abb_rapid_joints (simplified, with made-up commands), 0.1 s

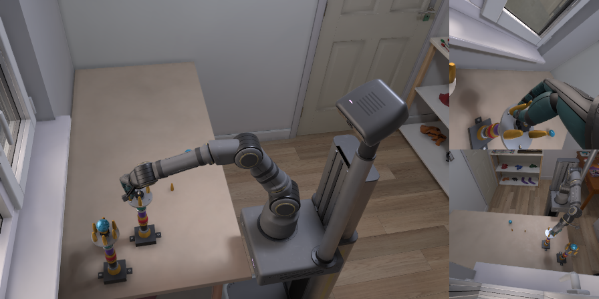R joints 13 26 10 83 -43 55 76, 572 -130 296, 0 0 -100, 50 -87 0, 2, tips 13 28 104, 14 48 105, 6 38 53. Torso joints 573. Base. Camera 498 839 1453, -18 -69 -70, -98 20 5
MoveAbsJ [13.0,26.4,9.8,83.3,-43.0,55.2,75.7], v10, fine, tool0;
g_MoveTo 2.1;
Set_thumb [12.9,28.2,104.3];
Set_index [13.7,48.2,105.3];
Set_middle [5.7,37.6,52.7];
Set_torso [573.4];
Set_base [0.0,0.0,0.0];

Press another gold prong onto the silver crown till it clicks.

MoveAbsJ [13.1,26.3,9.7,83.8,-43.1,54.7,75.8], v20, fine, tool0;
g_MoveTo 0.0;
Set_thumb [13.8,38.8,100.3];
Set_index [15.4,37.1,101.2];
Set_middle [5.7,37.6,52.5];
Set_base [0.0,0.1,0.0];
